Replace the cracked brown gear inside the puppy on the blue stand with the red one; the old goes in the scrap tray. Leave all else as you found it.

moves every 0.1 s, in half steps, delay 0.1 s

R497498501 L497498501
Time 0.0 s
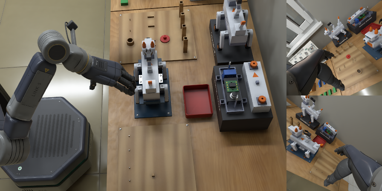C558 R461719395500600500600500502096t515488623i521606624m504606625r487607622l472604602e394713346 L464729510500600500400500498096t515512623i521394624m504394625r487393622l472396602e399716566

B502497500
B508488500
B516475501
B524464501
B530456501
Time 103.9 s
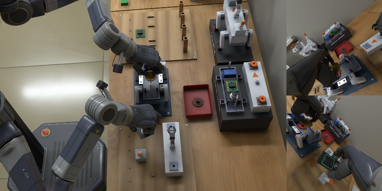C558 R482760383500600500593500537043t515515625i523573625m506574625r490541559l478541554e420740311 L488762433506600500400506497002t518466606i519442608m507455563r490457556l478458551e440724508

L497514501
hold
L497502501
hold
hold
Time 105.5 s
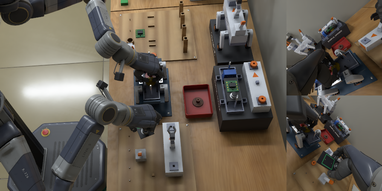C558 R482760383500600500593500537043t515515625i523573625m506574625r490541559l478541554e420740311 L488772433506600500400506497003t518466606i518442608m507455563r490457556l478458551e438730509

Lt500504501i500496500
Lt500505501i499494500m500501503r500501502l500501501
Lt499505501m500501506r500503503l500501504
Lt499504500m500500506r500501505l500501503
Lm500500506r500501503l501501505
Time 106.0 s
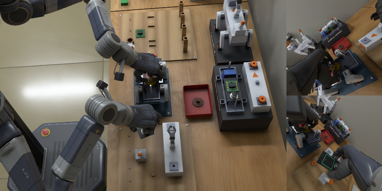C558 R482760383500600500593500537043t515515625i523573625m506574625r490541559l478541554e420740311 L488772433506600500400506497011t518472607i518435608m507456566r490458558l478459553e438730509

Lm500500505r500500502l501501504
Lt500498500m500501504r500501506l501501504
Lt500498499i500502499r500501505
L497492501t501495498i501505498m500500498r500500501l500500499
L499476502m500500497r500500497l501500497e505484498
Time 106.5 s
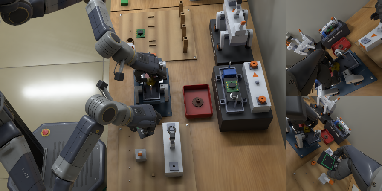C558 R482760383500600500593500537043t515515625i523573625m506574625r490541559l478541554e420740311 L488772433506600500400506497012t517473606i517435608m507457574r490460565l479461559e438730509

L499456506500502500500t500500501i499498501m499500501r500500501l500500501e504476506
L499440517495506502500i499496502l500500502e494472524
R499494513 L498438539492510503500m500500502r500500502
R502484536500506500500 L500448565489512504500i500499500m500500501r500500501
R505474563501512498500e560472537 L499468587489514504500
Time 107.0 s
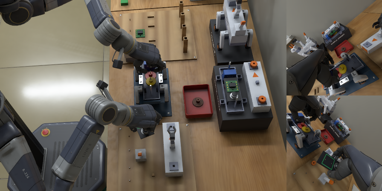C558 R482759383500600500593500537043t515515625i523573625m506574625r490541559l478541554e421740312 L488760437505600497400505501011t517471606i517435608m506457574r490460566l479461559e436724514

R508468585499516497500e579460554 L500488603488514503500
R510466596499518497500 L501502607488514503500
R510466601501520498500 L501514607487514505500e404530558
R509472603501520498500 L500522603489514506500e413528543
R509478603501518498500 L500526598489512504500e424530528
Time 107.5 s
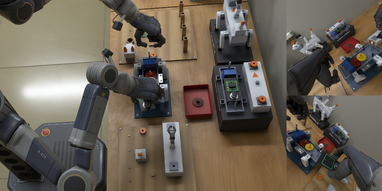C558 R485751406501600500597499523043t515515625i523573625m506574625r490541559l478541554e441731329 L488758463500599486401501513011t517472606i518435608m506457574r490460566l479461559e414729533

R510490596501518498500 L500524585490512502500e441528515
R508504585501516498500 L498520565493510501500e459520508
R504522561501512498500 L498512539496506500500
R503540534501510498500 L498504514
R501548513 L498500499
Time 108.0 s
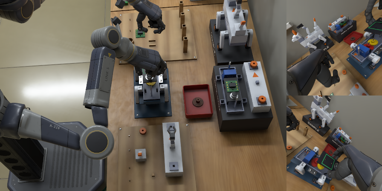C558 R488751430502600500600498507043t515515625i523573625m506574625r490541559l478541554e452725353 L488764484496597478403501522011t517472606i518435608m506457574r490460566l479461559e399735537

R497544501500502500500 L498498495502500501500
R497530497
L498498499
hold
hold
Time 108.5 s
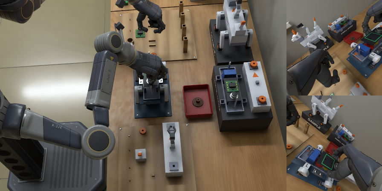C558 R488761432502600500600498504043t515515625i523573625m506574625r490541559l478541554e451730355 L488764484495597478403500523011t517472606i518435608m506457574r490460566l479461559e399735537

hold
hold
hold
L498498495
hold
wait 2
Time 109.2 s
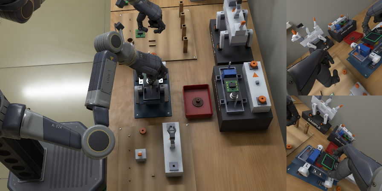C558 R488760432502600500600498504043t515515625i523573625m506574625r490541559l478541554e451730355 L488764483495597478403500523011t517472606i518435608m506457574r490460566l479461559e399735537

R498508499501500503500e501498498
R500516500500498504500
R501516498
R499514497
R497510497
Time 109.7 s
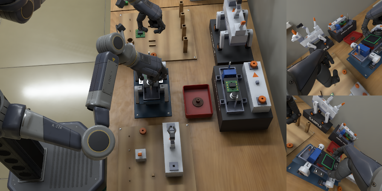C558 R488763432500600500600500505043t515515625i523573625m506574625r490541559l478541554e451731354 L488764483495597478403500523011t517472606i518435608m506457574r490460566l479461559e399735537

hold
hold
R498498499
R498500499
R498506499
R498512499
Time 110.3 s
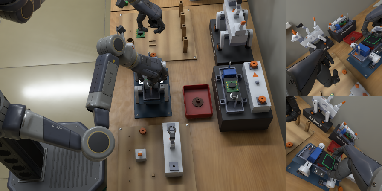C558 R488765432500600500600500505043t515515625i523573625m506574625r490541559l478541554e450732354 L488764483495597478403500523011t517472606i518435608m506457574r490460566l479461559e399735537

R496510498
hold
hold
Rt501505499i500497500 L489510515504496500500t500503500i499497500
Rt500502500i500499500m500499500 L479520537508490497500
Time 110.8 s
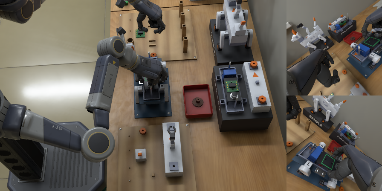C558 R488767432500600500600500505043t515515625i523573625m506574625r490541559l478541554e450733354 L488764483495597478403500523011t517472606i518435608m506457574r490460566l479461559e399735537

Rt500499500i500501500m500501500 L471532555511486496500
Rt500498500i500502500m500502500 L466540568515484496500i500499500e438516506
Rt500497500i500503500m500504500 L464548572518482495500e433518503
R499498497t500495500i500504500m500504500 L465552570516482494500e434524497
R499484497t500497500i500506500m500507500r500500502l500500502 L468556562515482496500e441528489
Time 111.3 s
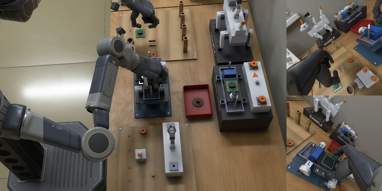C558 R488767432500600500600500505048t515513625i523576625m506576625r490541559l478541554e450733354 L481774499501599489400502510015t517474606i517431608m506457574r490460566l479461559e384740539

R500468496i500505500 L473558551515484496500e452528485
R498454484500496500500l501498503 L483550529511488496500
R495446467500490500500t500501500i500502500r500500502l501498503 L493538512507494499500
R490452439502486501500l501499503e490484439 L497520501
R488464414502484501500r500500502l500500502
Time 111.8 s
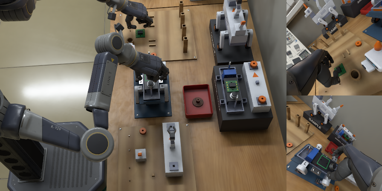C558 R488758429500600500600500509057t515510625i523582625m506583625r490541561l479539557e451729351 L476788511505600500400505498015t517474606i517431608m506457574r490460566l479461559e373747535

R485478400500482500500r500500502l500500502
R484488397500482500500r500500502
R484498397500482500500e438520407
R485508400500484500500r500499501e429520409
R486516402500484500500r500499501
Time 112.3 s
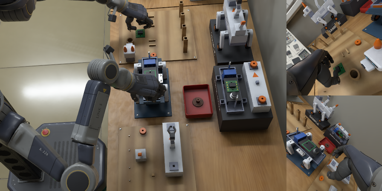C558 R484753403500600500597500525057t515511625i523583625m506583625r490541564l479539560e439732326 L476789511505600500400505498015t517474606i517431608m506457574r490460566l479461559e373747535

R487522411500484500500
R489526436500488500500r500500501
R493528462499492502500
R497518483
hold
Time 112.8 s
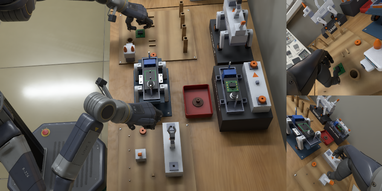C558 R482759383500600501593500536057t515511625i523583625m506583625r490540566l479539560e421740311 L476788511505600500400505498015t517474606i517431608m506457574r490460566l479461559e373747535

hold
hold
hold
L497498501
hold
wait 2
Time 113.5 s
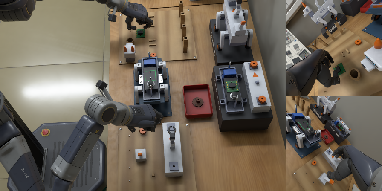C558 R482760383500600500593500537057t515511625i523583625m506583625r490540566l479539560e420740311 L476788511505600500400505498015t517474606i517431608m506457574r490460566l479461559e373747535

Rt500499500i500501500
Rt500494500i500507501m500504500r500499505l500499501
Rt500486501i499515501m499511501r499500523l501497513
Rt500481499i498519499m498518500r497526550l499509538
Rt501484498i498514498m498518500r496558549l494542546
Rm499512499r498559528l491563528
Ri499502499r500535506l495550505
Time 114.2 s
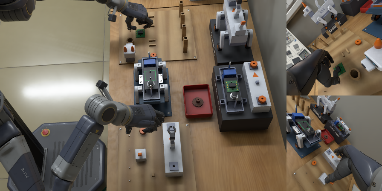C558 R482760383500600500593500537095t515492624i522604625m505601626r488565618l477550600e420740311 L476788511505600500400505498015t517474606i517431608m506457574r490460566l479461559e373747535

Rr501517498l499525494
Rr500509498l501510495
Rt500509501i500493500m500492500r500494498l500497501 L497508501500496500500
Ri500490500m500488500r500490499l500496502 L497524501501492498500
Rm500488500r500490500l500495502 L496532500
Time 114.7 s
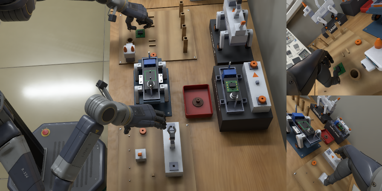C558 R482760383500600500593500537096t515491624i521601626m504604625r487603622l473600605e420740311 L476789512505600500400505497015t517474606i517431608m506457574r490460566l479461559e373748535

Rt499505500m500495500l500499501 L497528501498496499500
Rm499500500 L497518501
Rt500508501i500498500m500499500 L498508499500500500500
Rt500502500i500501500m500499500
Ri500501500
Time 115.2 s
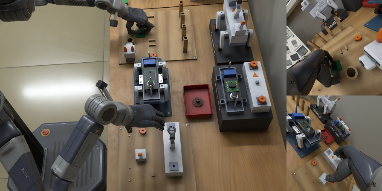C558 R482760383500600500593500537076t515501625i521591625m504594625r487593622l473594607e420740311 L476796512505600500400505493015t517474606i517431608m506457574r490460566l479461559e371752532

hold
Rt500499500
Lt500495500i500505500
hold
Li501505500
Li500500499
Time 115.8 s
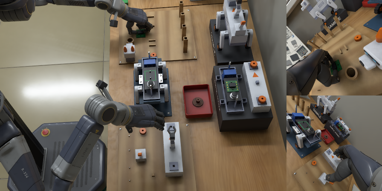C558 R482760383500600500593500537076t515501624i521592625m504593625r487593622l473594607e420740311 L476796512505600500400505494010t517471606i517434608m506457574r490460566l479461559e371752532

Lt500502500i500502499
Lt500500499i500504498m500500498r500499498l500500499
Lt501499498i501505498m500500497r500500497l501500497
Lt501497499m500500497r500500497
L498492499t501496499i501504499m500500497r500500497l501499497
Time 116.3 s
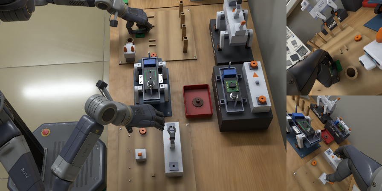C558 R482760383500600500593500537076t515501625i521592625m504593625r487593622l473594607e420740311 L476796512505600500400505494009t517471606i518437607m506457572r490460564l479461558e371752532

L498482499t500496499m500500497r500500497
L500462496m500500497r500500497l500500498
L500440489i501505499m500500497r500500497l500500498e515472520
L502420477
L504408456i500505498m500500497r500499497l500499498
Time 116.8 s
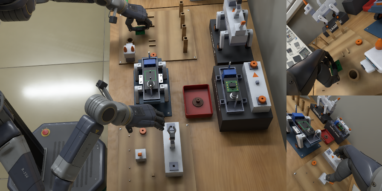C558 R482760383500600500593500537076t515501625i521592625m504593625r487593622l473594607e420740311 L476788511505600500400505494008t518470606i518437608m506457568r491460560l479460554e373748534

L509410436500502500500
L511418422e577462514
L513430412m500499498r499499499l500499499e589462507
L514440404e598464495
L514448399e604466483
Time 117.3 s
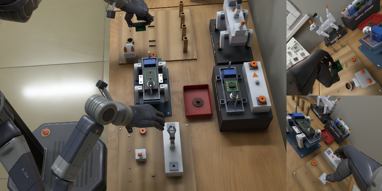C558 R482760383500600500593500537076t515501625i521592625m504593625r487593622l473594607e420740311 L479765493505600500400505494008t518470606i518437608m506457564r490459557l479459552e390739538

L514456395500502500500m500499499r500499499l500500499e607468471
L515464393e608470458
L515472391e608470445
R498498499 L516482389e601476435
L516490389500502500500e591480427
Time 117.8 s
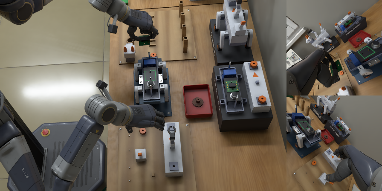C558 R482760383500600500593500537076t515501625i521592625m504593625r487593622l473594607e420740311 L483755465505600500400505495009t518470606i518437608m506455563r490458556l478458551e418730529

L514502395e577488425
L512518405e560498428
L507532429e537508446
L503538464
L500530489
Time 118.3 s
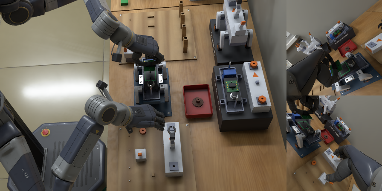C558 R482760383500600500593500537076t515501625i521592625m504593625r487593622l473594607e420740311 L487757438505600501400505496009t518470606i518437608m506455563r490458556l478458551e437728511

L498514499
hold
hold
hold
L497506501
L497514501
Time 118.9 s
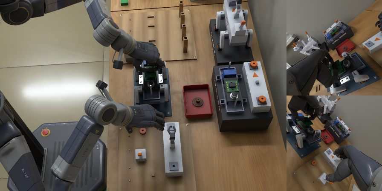C558 R482760383500600500593500537076t515501625i521592625m504593625r487593622l473594607e420740311 L487761437505600500400505496009t518470606i518437608m506455563r490458556l478458551e437730510

L499518502
L499518502500500500500
L497518501
L497516501
L497508501
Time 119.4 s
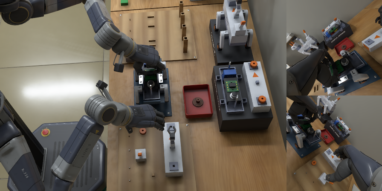C558 R482760383500600500593500537076t515501625i521592625m504593625r487593622l473594607e420740311 L487766437505600500400505496009t518470606i518437608m506455563r490458556l478458551e436733510

hold
hold
R515488487501504498500 Lt500498499i501503499
R532478473501508498500 Lt500500499i500501500
R547476457500514500500e511476494 Lt500502500i500498500
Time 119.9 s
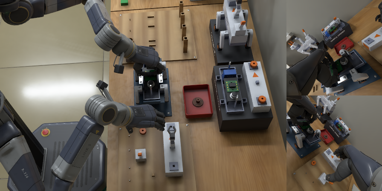C558 R483759382500600500593500536076t515501625i521592625m504593625r487593622l473594607e420740311 L487767437505600500400505496009t518470606i518437608m506455563r490458556l478458551e435734510

R558480447500518500500e512476497 Lt500503500i500497500
R564494443500520500500e509484500 Lt500504501i500496500
R561514446498518499500 L498496499t499503500i499496500m500500501
R551542455498518499500 L497484501m500501505r500502503l500501501
R539564467500518500500 L498466504499502502500m500502507r500502506l501502505e507480505
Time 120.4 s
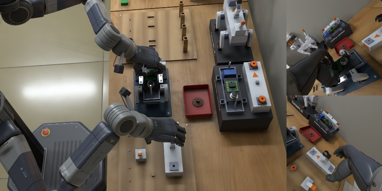C558 R499756368500600500598500521076t515501625i521592625m504593625r487593622l473594607e422735310 L487767437505600500400505496015t518474607i517432608m506455563r490458556l478458551e436734510

R524576480501518498500 L500454520495506502500m500502508r500501505e495476522
R512576488499516497500 L500452544493510501500i500500499m500500506r500500503
R502562496498512499500 L499466576490512502500m500499504r500500502l500500504
R497542501498508499500e492518508 L499484600487516505500r500500502
R499520502e497506503 L501502612485518504500r500500502l500501502
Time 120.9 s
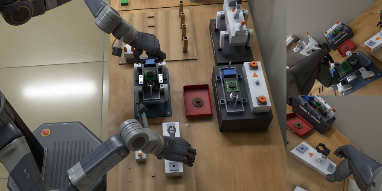C558 R505775362500600500600500506076t515501625i521592625m504593625r487593622l473594607e419745313 L488757446503600495400503502016t517475606i517431608m506457573r490460562l479461556e430730519

L502514615485518504500m500500501r500500502l500500501
R497500501 L501524612485516504500r500500502l501500501
L501526606486516502500r500500502e419528530
L501522586490514502500
L499516561493510501500
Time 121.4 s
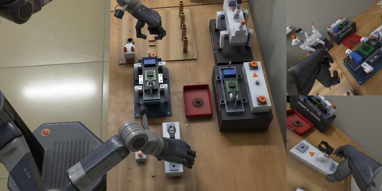C558 R505778362500600500600500504076t515501625i521592625m504593625r487593622l473594607e418746314 L488761475497598481402501518016t517475606i517431607m506456574r490460565l479461559e404739534

L500510530
L498502510500502500500
hold
L498498499
R498502499
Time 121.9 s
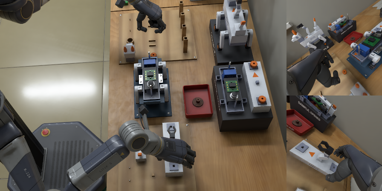C558 R505778362500600500600500504076t515501625i521592625m504593625r487593622l473594607e418746314 L488764483496597478403501523016t517475606i517431607m506456574r490460566l479461559e400741534

R498518499
R496536498502498501500
R496540498
R498532499
R498516499
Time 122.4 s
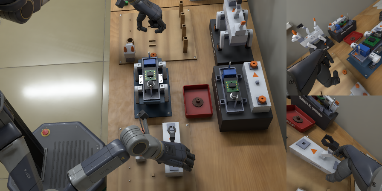C558 R505785362500600500600500505076t515501625i521592625m504593625r487593622l473594607e416749314 L488764483495597478403501523016t517475606i517431607m506456574r490460566l479461559e400741534

hold
hold
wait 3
R499498502
hold
hold
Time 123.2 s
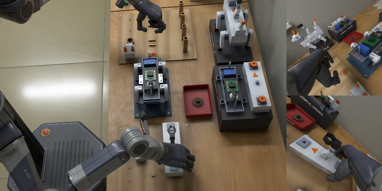C558 R505787362500600500600500505076t515501625i521592625m504593625r487593622l473594607e416750315 L488764483495597478403501523016t517475606i517431607m506456574r490460566l479461559e400741534

hold
Rt500504500i500495500m500495500r500496500l500490502
hold
Rt500504500i500495500m500495500r500495500l500492501
Rt500504500i500495500m500495500r500495500l500495500
Rt500504500i500495500m500495500r500495500l500495500
Rt500504500i500495500m500495500r500495500l500495500
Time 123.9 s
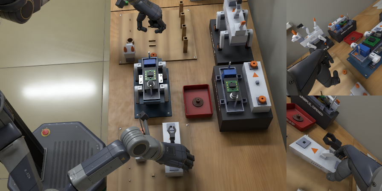C558 R505786362500600500600500505065t515506625i521586625m504586625r487587622l473583609e416750315 L488764483495597478403501523016t517475606i517431607m506456574r490460566l479461559e400741534

Rt500504500i500495500m500495500r500495500l500495500
Rt500504500i500495500m500495500r500495500l500495500
Rt500499500i500499500m500495500r500495500l500495500
Rt500501500m499500500r500494500l500501500
Rt500512499i500495499m500499499
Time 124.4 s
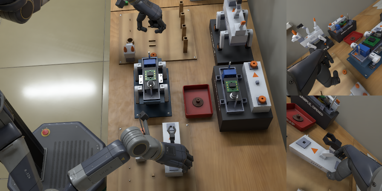C558 R505787362500600500600500505056t515509625i521580626m504580625r487579622l473575609e416750315 L488764483495597478403501523016t517475606i517431607m506456574r490460566l479461559e400741534

Rt501523497i500490499m500497499r500498499
Rt502528495i500487498m500493498r500496499
Rt501526496m500493499
R498494499t501527496i500484498m500491499l500498500
R498484499
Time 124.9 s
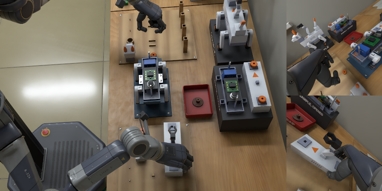C558 R505787362500600500600500505053t516512624i521580625m504579625r487578622l472577609e416750315 L488764483495597478403501523016t517475606i517431607m506456574r490460566l479461559e400741534

R497466501t500527495e512480492
R497444503e517470490
R496422509e526462492
R494404519e535454496
R491398531e541450501
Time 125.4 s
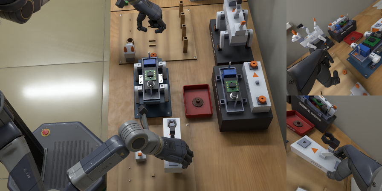C558 R505775363500600500600500505052t516511624i521579626m504578625r487578622l472575609e419744313 L488764483495597478403501523016t517475606i517431607m506456574r490460566l479461559e400741534

R485400544e546448509
R482408555e549450517
R480416565e553450528
R478426575e556452538
R476434584e555454544
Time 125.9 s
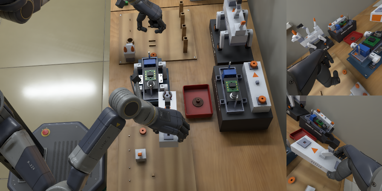C558 R501750376500600500600500505052t516511624i521579626m504578625r487578622l472575609e432730316 L488764483495597478403501523016t517475606i517431607m506456574r490460566l479461559e400741534

R474444589500498500500e555456555
R472452593e551458562
R471462596
R470472598
R471482596
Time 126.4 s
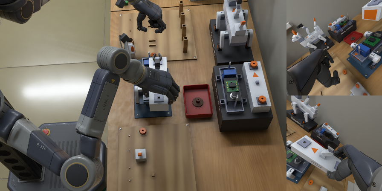C558 R495736401500600500600500506052t516511624i521579626m504578625r487578622l472575609e446719331 L488764484495597478403501523016t517475606i517431607m506456574r490460566l479461559e400741535

R471492594e531478579
R476502579e521484562
R483512554
R490514528
hold
